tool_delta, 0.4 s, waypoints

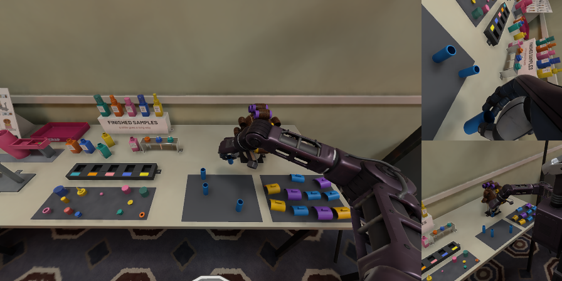R 72 445 396, 19 93 32, -95 10 29, 15, tips 12 25 104, 20 51 105, 5 52 105, -8 34 49, -18 34 44. Base. Head 0 42. Camera 1337, 0 67 74, 100 0 0

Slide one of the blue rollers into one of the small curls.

R489490485505470480485t502513496i498492497m500494498r500501499l500501499 B500500500
